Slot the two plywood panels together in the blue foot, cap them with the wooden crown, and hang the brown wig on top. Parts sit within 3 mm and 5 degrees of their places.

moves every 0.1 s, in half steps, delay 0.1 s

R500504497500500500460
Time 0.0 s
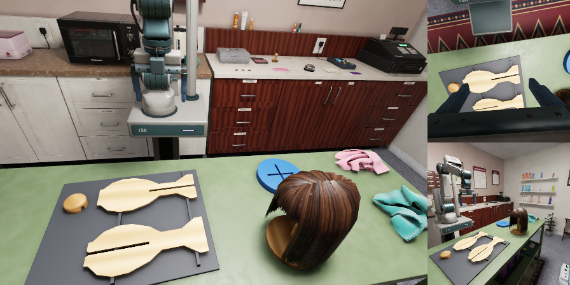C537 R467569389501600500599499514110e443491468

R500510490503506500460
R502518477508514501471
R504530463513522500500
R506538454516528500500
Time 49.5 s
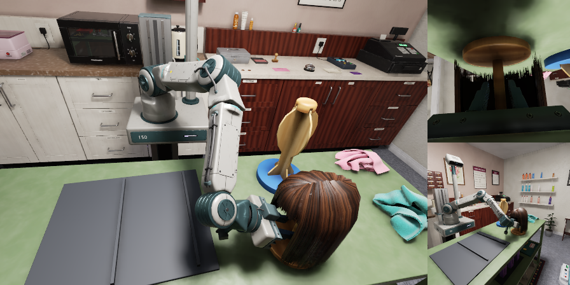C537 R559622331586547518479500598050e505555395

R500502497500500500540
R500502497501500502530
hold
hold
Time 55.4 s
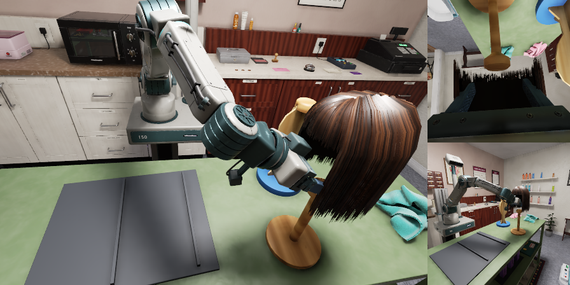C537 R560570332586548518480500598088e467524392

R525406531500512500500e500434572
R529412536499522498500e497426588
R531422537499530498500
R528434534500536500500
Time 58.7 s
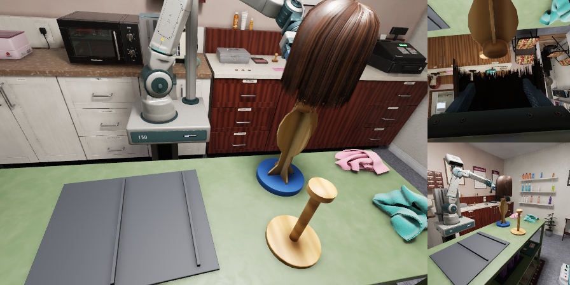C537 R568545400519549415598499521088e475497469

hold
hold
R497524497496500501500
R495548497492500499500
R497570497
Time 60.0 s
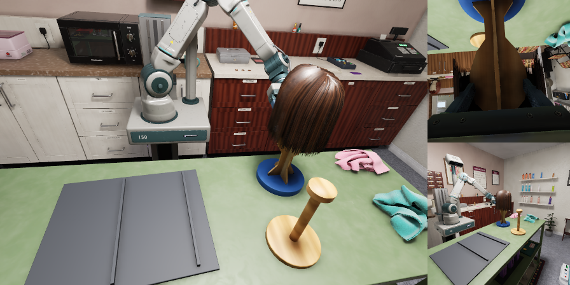C537 R568585400519545413598500521088e492506478

R499564498
R499548498
R499532498
R499516496
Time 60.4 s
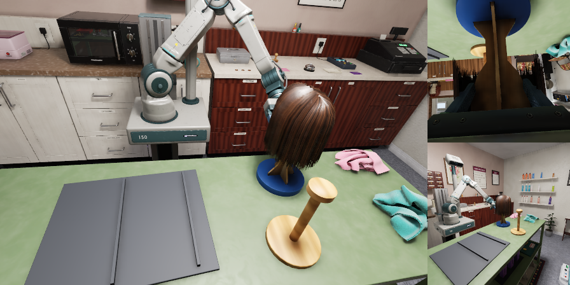C537 R568597400519545413598500521088e500513481

R500508497
hold
hold
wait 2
R499500498
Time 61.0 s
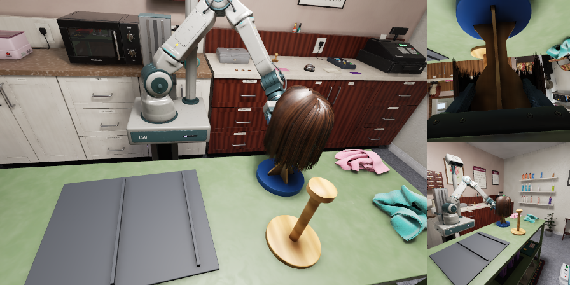C537 R568598400519546413598500521088e501514482

hold
hold
R502502499
hold
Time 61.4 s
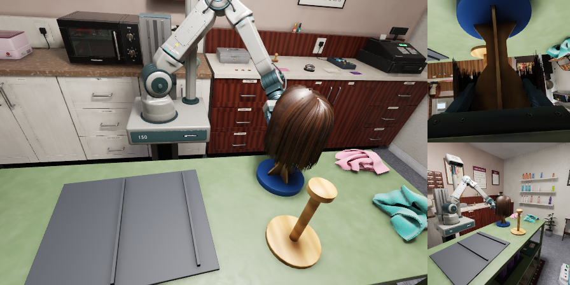C537 R567598400519546413598500521088e501513481

hold
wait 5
R499510496
R498518494
R499520496
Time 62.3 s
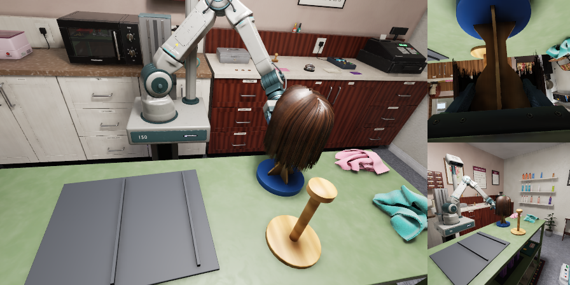C537 R567599400519546413598500521088e501514482

R500516497
R500510497
R500506497
hold
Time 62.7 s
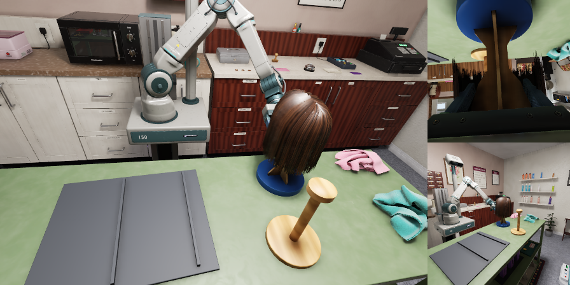C537 R567601400519545413598500521088e503515482

R502504499501500502490
R500504497501500502490
R500504497500500500490
R499504498500500500490
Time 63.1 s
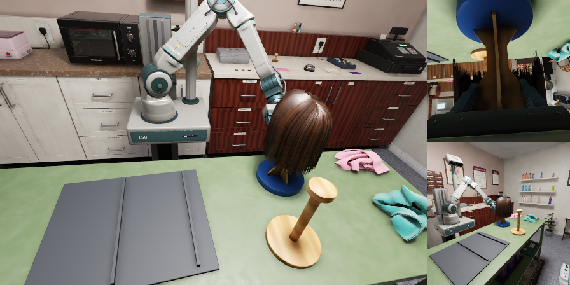C537 R567602400519546413598500521076e503516482

R499502498502500499490
R500502497502500499493
hold
hold
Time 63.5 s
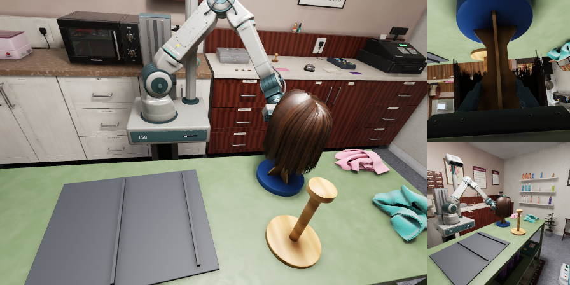C537 R567602400519546413598500521060e503515482

hold
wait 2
Re487486490
Re485482479
R500502503e482480478
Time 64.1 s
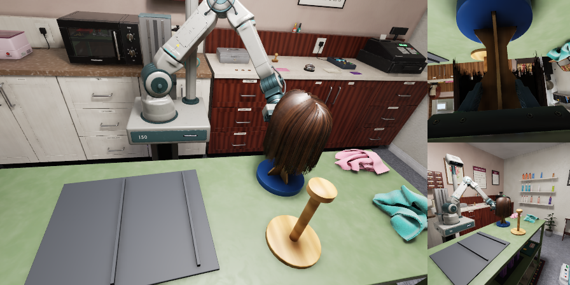C537 R567602400519546413598500521060e503515481

R495502525e476480496
R489500550
R486494571
R484488578
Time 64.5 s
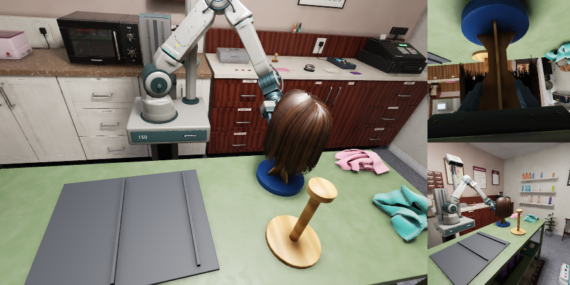C537 R566601407519546413598500521060e501512479

R484484578
R486484571
R489486553
R492492535
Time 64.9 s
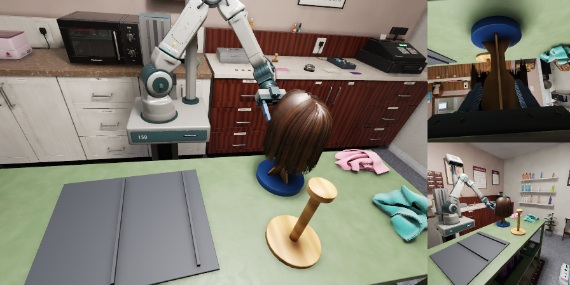C537 R562597423519546413598500522060e493508483

R497498515
hold
hold
hold
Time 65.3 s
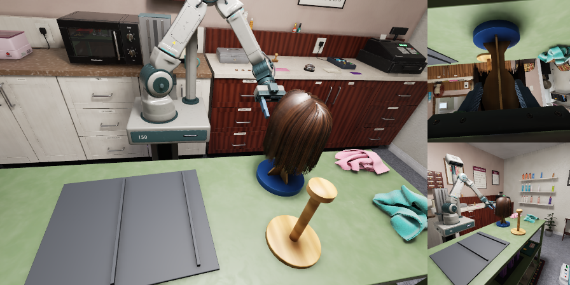C537 R562596427519546413598500521060e491507484

hold
R500502497
hold
hold
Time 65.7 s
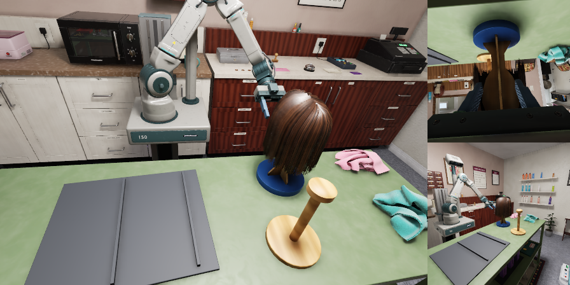C537 R562596427519546413598500521060e491507484

hold
hold
hold
hold
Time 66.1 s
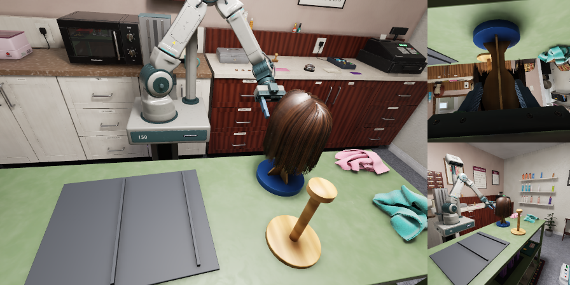C537 R562596427519546413598500521060e491507484

done
